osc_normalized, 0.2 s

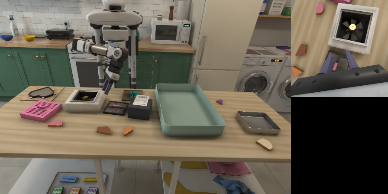R 779 -79 112, 13 -43 -90, -96 -28 0, 39. Base. Camera 1660 -14 567, -85 16 -50, 17 98 3

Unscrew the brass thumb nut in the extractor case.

[-0.061, -0.146, 0.049, 0.147, -0.003, -0.572, 0.38, 0.000, 0.000, 0.000]
